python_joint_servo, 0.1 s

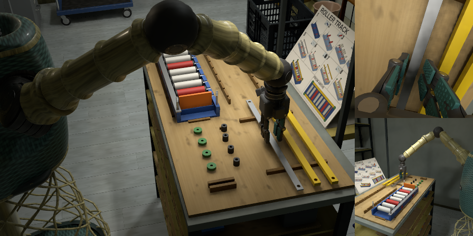R joints 138 36 13 97 -48 -51 -56, 762 -423 52, 0 0 -100, 96 -27 0, 30. Torso joints 628. Base. Camera 11 -1339 989, 33 73 -60, 89 -45 -5
arm.servo_j([2.401, 0.627, 0.226, 1.689, -0.833, -0.893, -0.970])
arm.gripper.move(0.030)
torso.move(0.628)
base.move(0.000, 0.000, 0.000)

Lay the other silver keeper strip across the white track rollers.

arm.servo_j([2.392, 0.627, 0.223, 1.691, -0.837, -0.880, -0.968])
